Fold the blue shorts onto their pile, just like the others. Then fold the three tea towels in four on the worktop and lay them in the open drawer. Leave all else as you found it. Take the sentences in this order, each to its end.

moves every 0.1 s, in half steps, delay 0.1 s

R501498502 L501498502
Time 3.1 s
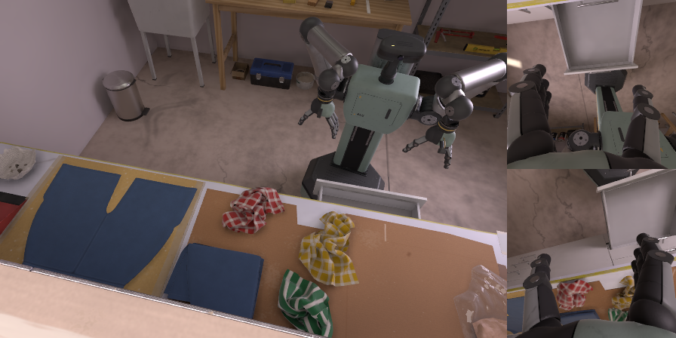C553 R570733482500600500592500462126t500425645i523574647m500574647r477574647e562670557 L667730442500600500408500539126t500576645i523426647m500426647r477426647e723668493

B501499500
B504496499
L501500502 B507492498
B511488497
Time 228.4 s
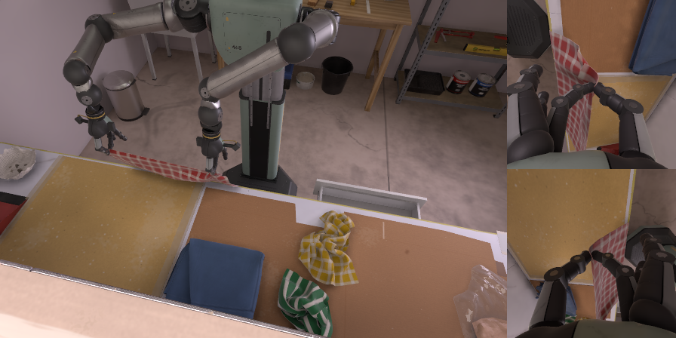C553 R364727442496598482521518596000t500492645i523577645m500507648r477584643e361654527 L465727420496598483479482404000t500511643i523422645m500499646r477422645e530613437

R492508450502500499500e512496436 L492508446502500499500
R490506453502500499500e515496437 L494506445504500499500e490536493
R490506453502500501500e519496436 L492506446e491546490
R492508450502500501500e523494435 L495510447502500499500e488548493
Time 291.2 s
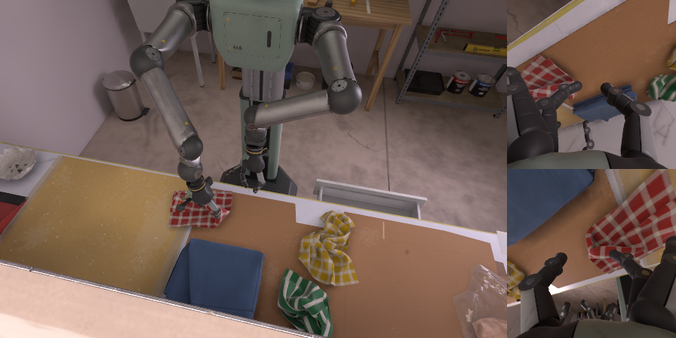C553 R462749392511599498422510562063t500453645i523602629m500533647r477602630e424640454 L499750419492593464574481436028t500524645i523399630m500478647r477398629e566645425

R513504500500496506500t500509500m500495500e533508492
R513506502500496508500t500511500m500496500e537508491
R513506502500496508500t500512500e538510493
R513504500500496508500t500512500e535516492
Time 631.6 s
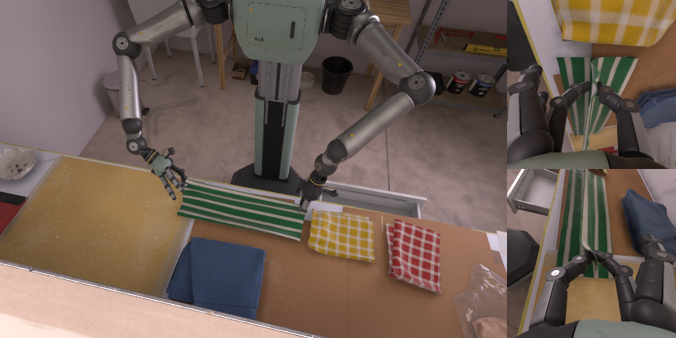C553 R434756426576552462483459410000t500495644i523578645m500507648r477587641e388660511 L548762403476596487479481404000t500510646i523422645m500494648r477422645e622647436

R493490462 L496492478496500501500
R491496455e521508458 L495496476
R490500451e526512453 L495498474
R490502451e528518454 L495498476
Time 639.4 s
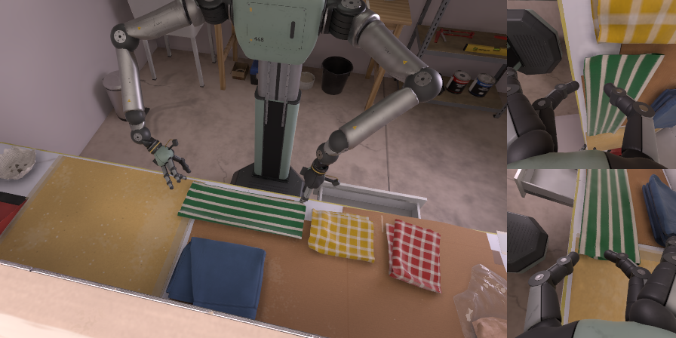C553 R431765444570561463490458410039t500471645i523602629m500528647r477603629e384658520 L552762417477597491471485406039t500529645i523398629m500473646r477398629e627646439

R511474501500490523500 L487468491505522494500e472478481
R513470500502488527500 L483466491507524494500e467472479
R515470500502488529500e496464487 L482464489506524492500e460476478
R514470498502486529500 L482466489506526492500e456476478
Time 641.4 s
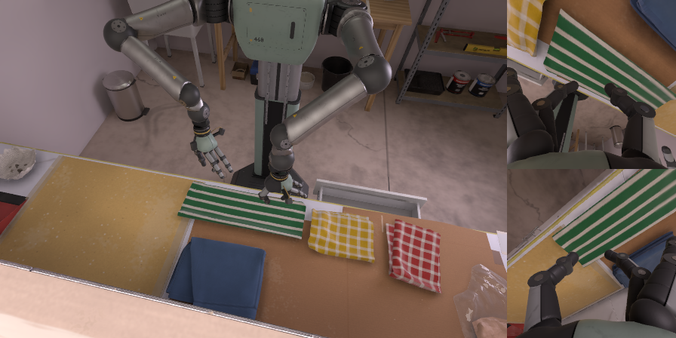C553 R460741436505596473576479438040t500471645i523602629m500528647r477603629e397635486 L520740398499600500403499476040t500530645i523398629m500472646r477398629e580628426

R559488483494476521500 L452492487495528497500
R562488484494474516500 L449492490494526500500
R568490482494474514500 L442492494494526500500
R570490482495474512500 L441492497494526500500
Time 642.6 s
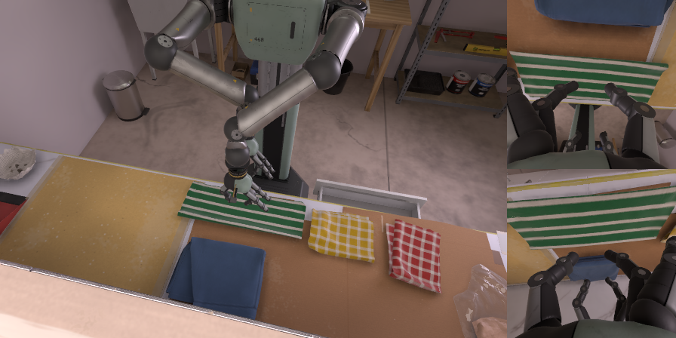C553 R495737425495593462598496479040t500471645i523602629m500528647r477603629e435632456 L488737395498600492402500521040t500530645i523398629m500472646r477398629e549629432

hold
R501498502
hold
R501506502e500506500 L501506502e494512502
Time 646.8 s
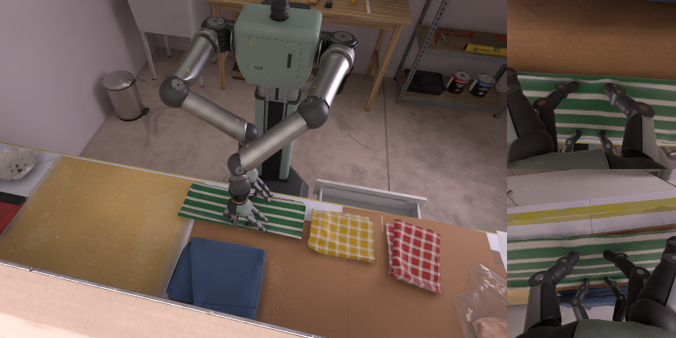C553 R495776424494592462598497479036t500472645i523602629m500525647r477603629e437668456 L488776395498600491402499521037t500528645i523398629m500473647r477398629e548668432

Rm500495500 Lm500505500
Rm500495500 Lt500496500m500505500
Rt500504500m500495500 Lt500496500m500505500
Rm500495500 Lt500496500
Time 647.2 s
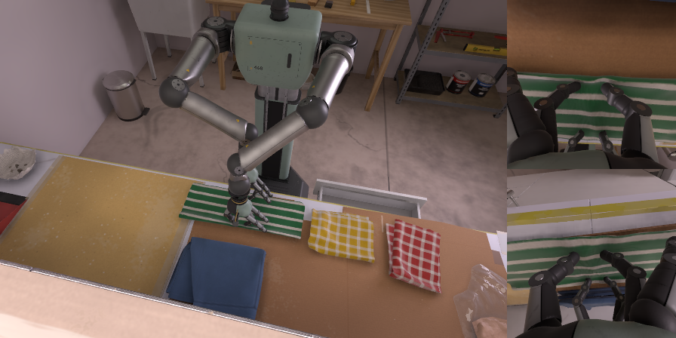C553 R494776424494592462598498479030t500472645i523602629m500520647r477603629e438668456 L489776395498600491402500521030t500524645i523398629m500476646r477398629e548668432

Rm500495500 Lt500496500m500505500
Rt500499500m500494500 Lt500496500
Rm500494500 Lt500496500m500504500
Rm500494499 Lt500495500m500504500
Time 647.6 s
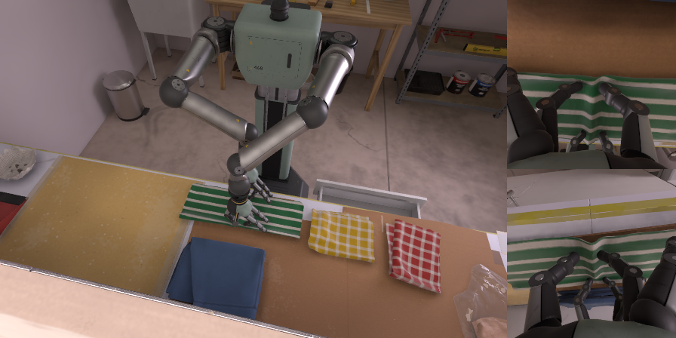C553 R495776424494592462598497479026t500472645i523602629m500515647r477603629e438668456 L489776395498600491402500521024t500520645i523398629m500479646r477398629e548668433

Rm500494499 Lm500504500
Rt500499501m500494500 Lt500495500m500504500
Rm500495500 Lt500495500m500505500
Rm500495500 Lt500495500m500499500
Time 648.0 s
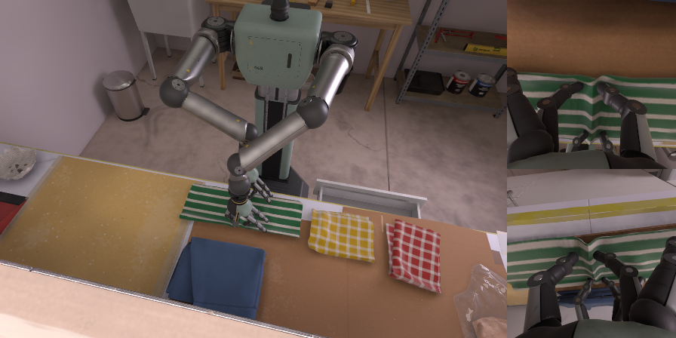C553 R495776424494592462598497479021t500470644i523602629m500509647r477603629e438668456 L489776395498600491402500521020t500517645i523398629m500480646r477398629e548668433

Rm500494499 Lt500494500m500499500
Lt500498499m500502500
Rm500494500 Lt500490496i500503503m500516495r500502501
Lt500482491i500506505m500529488r500504504
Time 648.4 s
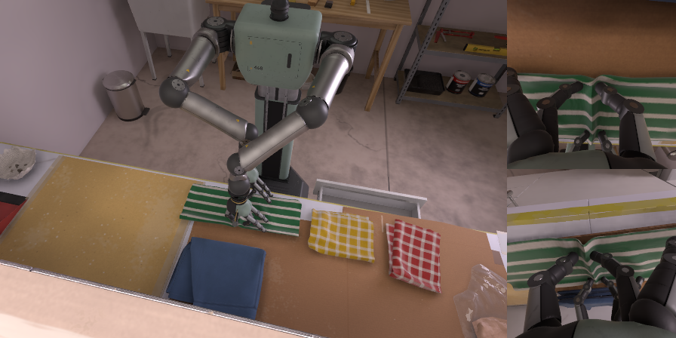C553 R495776424494592462598497479016t500471645i523602629m500504647r477603629e438668456 L488776395498600491402500521014t500514645i523398629m500482646r477398630e548668432

Rt500509498i500498502m500488494r500498502 Lt500476487m500534481r500507506
Rt500519495i500495505m500476485r500495504 Li500506505m500526485r500507505
Rt500527491i500494505m500470477r500494505 Lt500481490i500506505r500507505
Ri500494505m500476482r500494505 Li500507505r500506504
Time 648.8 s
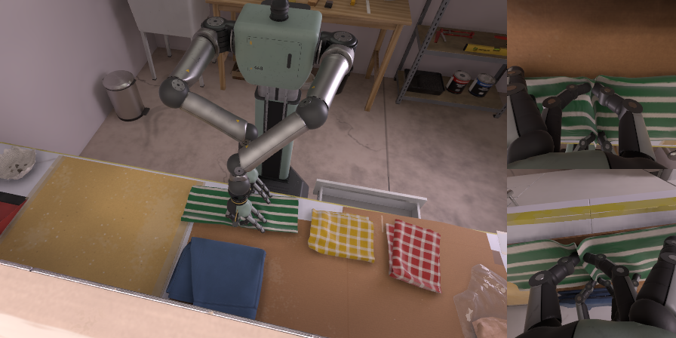C553 R494776423494592462598497479001t500475644i523600632m500494642r477600631e438668456 L488777395498600492402500521000t500509642i523404635m500491643r477406636e548668433

Ri500494505r500494505 Li500507505r500507504
Ri500494505r500494505 Li500506504r500507504
Ri500493505m500475482r500493505 Li500506504r500507504
Rr500493504 Li500504502r500507504
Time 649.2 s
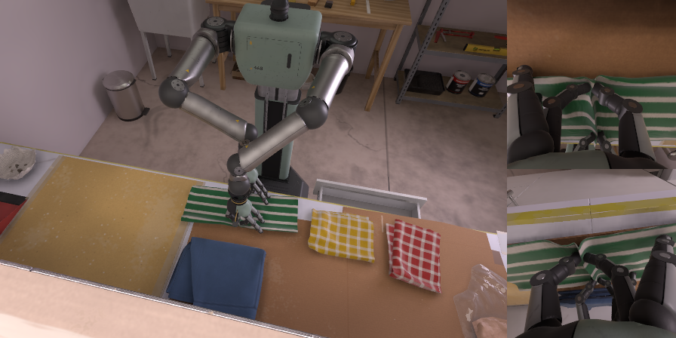C553 R494776423494592462598497479001t500476644i523592638m500494643r477592638e437668456 L488777395498600492402500521000t500509643i523413641m500491643r477415642e548668432

Rr500493504 Lr500506503
Ri500497502r500493504 Li500501501
Ri500497502r500493504 Li500503502
Rr500494503 Li500502501r500504501
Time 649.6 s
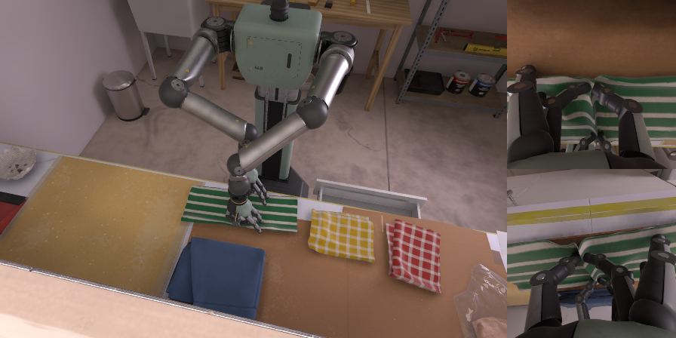C553 R495776423495592462598497479001t500476644i523589640m500494643r477583643e437668456 L488777395498600492402500521000t500509643i523415642m500491643r477419644e548668433

Li500499499
Rr500497501 Li500499499
Rr500497501 Li500501500
hold
Li500503501
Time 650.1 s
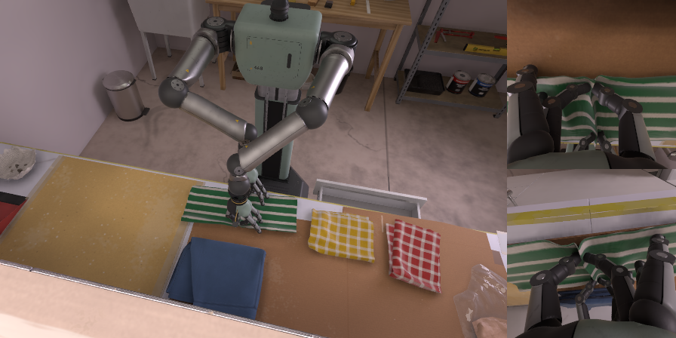C553 R495776423495592462598497479001t500476644i523589640m500494643r477577645e437668456 L488777395498600492402500521000t500509643i523418643m500491643r477420644e548668433

Li500504502
hold
Li500503501
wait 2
R504498505 L502492501
R506488505 L502482501
R507474502t500522491m500475481 L504472499r500501501
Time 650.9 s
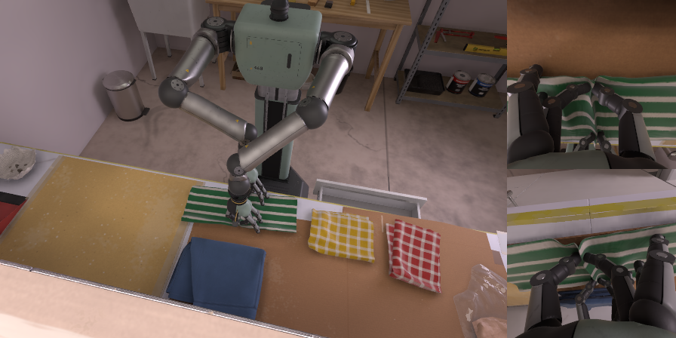C553 R495776424495593462598497479000t500476644i523588641m500494643r477577645e437668456 L488776395498600492402500521000t500509643i523422645m500491643r477421644e548668432

R507460502t500517495m500481488 L502460501
R505450503t500510497i500498501m500489494r500498501e501464498 L501448504
R506442505t500509498i500499501m500491495r500499501 L501440504
R505438503501500502500m500490495 L502438501m500526486
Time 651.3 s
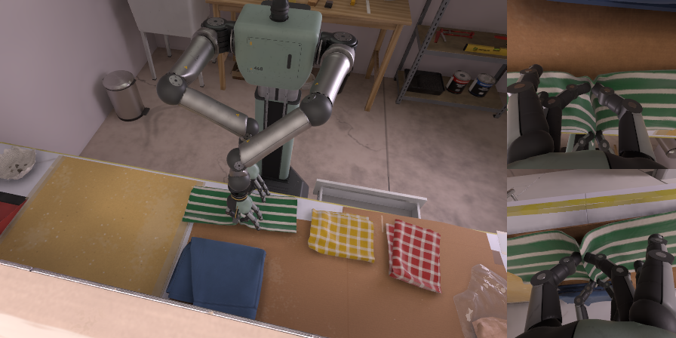C553 R496768424495593463598496479001t500476644i523586642m500495643r477577645e437663456 L488768395498600492402500521000t500509643i523422645m500491643r477422645e550662432

R504438501t500510497r500501500 L502438501502500499500
R504438501i500502499 L501438502
R503438503501500502500m500489494 L501436502t500481490
R503438503t500510497e504448507 L501436504
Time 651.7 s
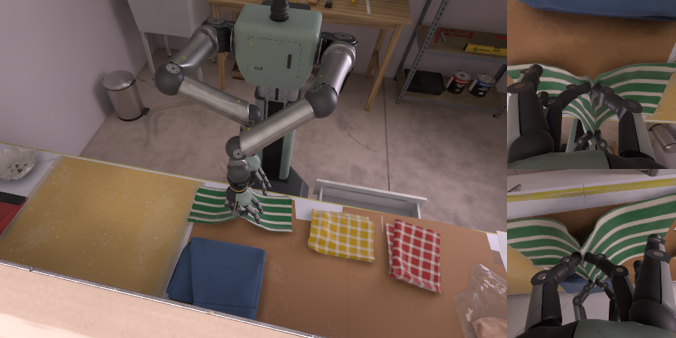C553 R497755424495593463598497479001t500476644i523587642m500495644r477577646e436654457 L489755395498600492402500521000t500509643i523422645m500492643r477422645e552654431

R503438503e512430511 L503438503502502499500
R503436503501500502500e510432514 L505438503m500526485
R504438505 L503440503
R503438503e503454516 L503438503
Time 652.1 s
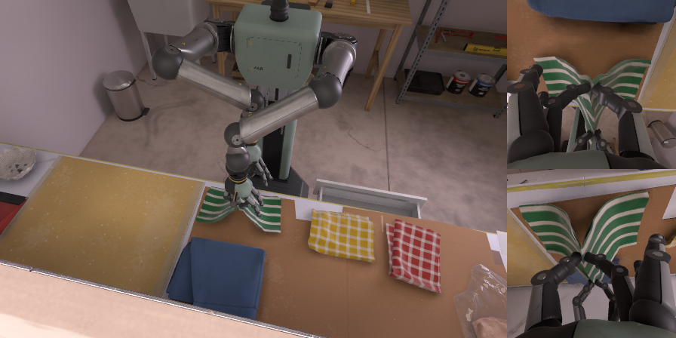C553 R497741424494593463598498479001t500476644i523588641m500495644r477577646e438640459 L489741395498600493402500522000t500509643i523422645m500491643r477422645e554645432

R501440502501500502500e508440521 L501438504502500499500
R503436503e509442522 L501436504
R503436503e500456521 L502438506e492462517
R503438503501502502500e500458523 L504438505e491456519
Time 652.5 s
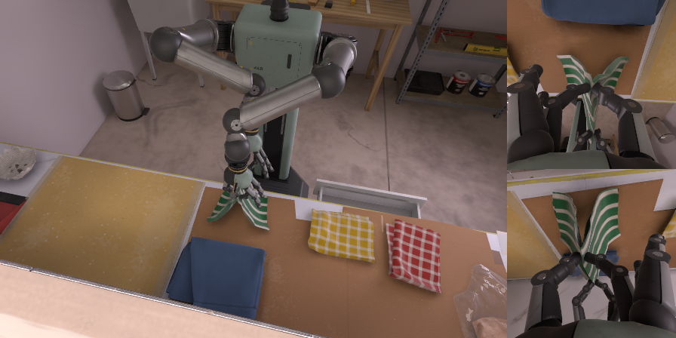C553 R497726425493593463598499479001t500476644i523588641m500495644r477577646e438626465 L489726395498600494402500522000t500509643i523422645m500491643r477422645e554635435

R501440504e508446529 L503440503502500499500e491462519
R501448504e506454527 L503448503
R502456501e501470518 L503456503
R502468501 L503468503
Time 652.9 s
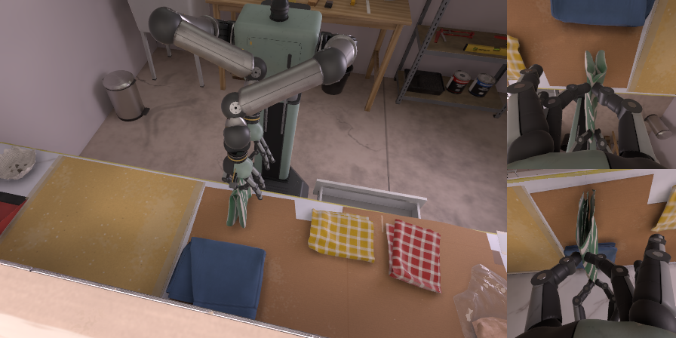C553 R497715425492593463598500478001t500476644i523588641m500495644r477577646e440617470 L489715396499600495402500522000t500509643i523422645m500491643r477422645e554629438

R501478502 L502478501
R501488502 L501488504
hold
hold
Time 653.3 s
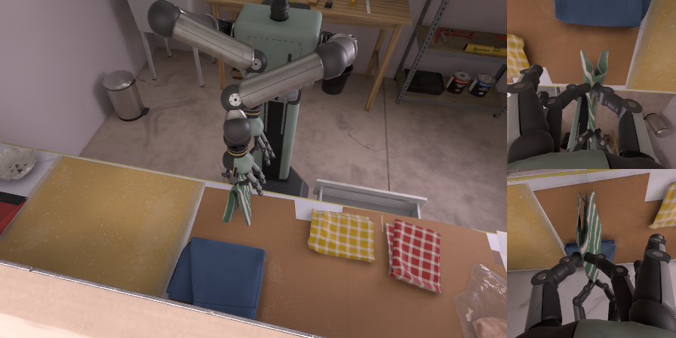C553 R497710425492593464598500479001t500476644i523588641m500495644r477577646e439614472 L490710396499600495402500522000t500509643i523422645m500491643r477422645e554626440

hold
hold
hold
hold
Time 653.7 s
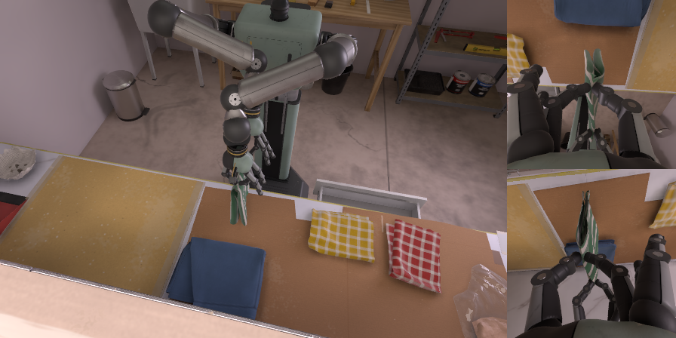C553 R497710425492593464598500478001t500476644i523588641m500495644r477577646e439614472 L490710396499600495402500522000t500509643i523422645m500491643r477422645e554626440

hold
hold
hold
L502498501
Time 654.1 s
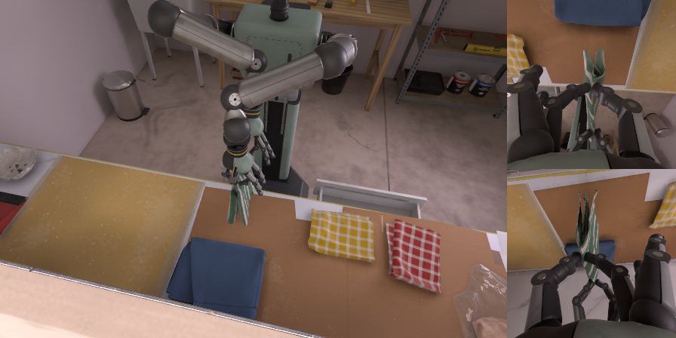C553 R497710425492593464598500478001t500476644i523588641m500495644r477577646e439614472 L489710396499600495402500522000t500509643i523422645m500491643r477422645e554626440

hold
hold
hold
hold
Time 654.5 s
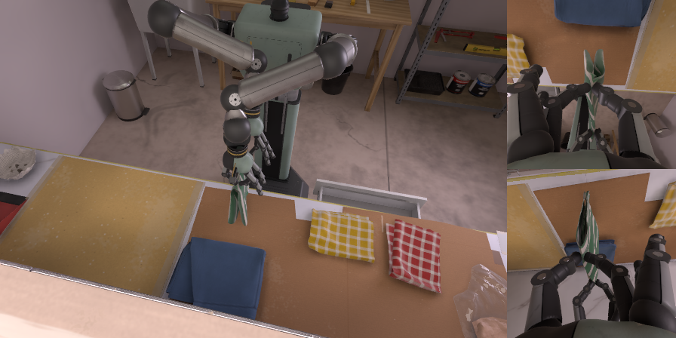C553 R497710425492593464598500478001t500476644i523588641m500495644r477577646e439614472 L490710396499600495402500522000t500509643i523422645m500491643r477422645e554626440

hold
hold
hold
hold
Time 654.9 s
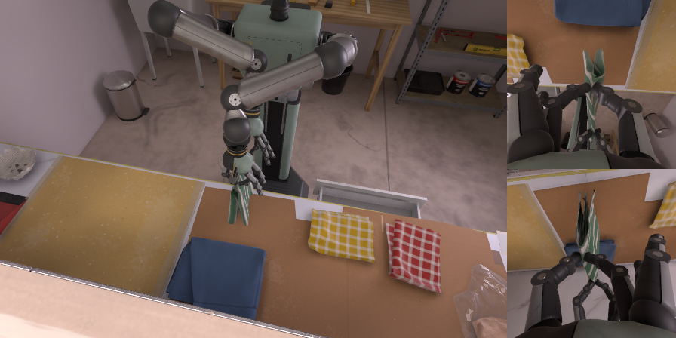C553 R497710425492593464598500478001t500476644i523588641m500495644r477577646e439614472 L490710396499600495402500522000t500509643i523422645m500491643r477422645e554626440

hold
hold
hold
hold
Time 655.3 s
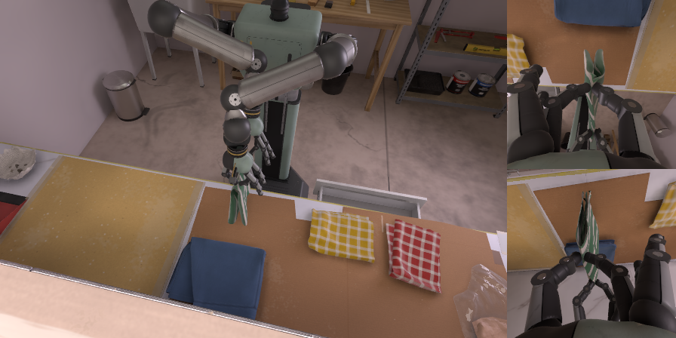C553 R497710425492593464598500478001t500476644i523588641m500495644r477577646e439614472 L490710396499600495402500522000t500509643i523422645m500491643r477422645e554626440

hold
hold
hold
hold
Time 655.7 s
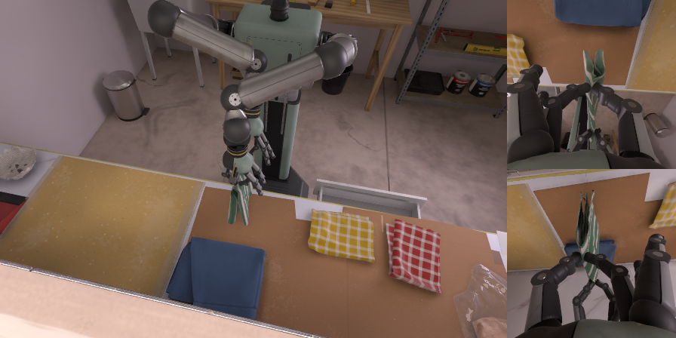C553 R497710425492593464598500478001t500476644i523588641m500495644r477577646e439614472 L490710396499600495402500522000t500509643i523422645m500491643r477422645e554626440

hold
hold
hold
R501498504500498500500 L503498503500498500500
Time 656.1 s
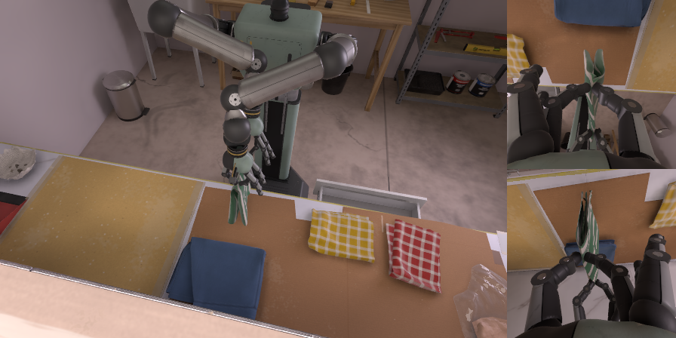C553 R497710425492593464598500478001t500476644i523588641m500495644r477577646e439614472 L490710396499600495402500522000t500509643i523422645m500491643r477422645e554626440

R501498504500496500500 L504498505500496500500
R500498506500494500500 L506498505502494499500
R500498506501494502500 L507500504502494499500
R500498506501492502500 L507500504501492502500
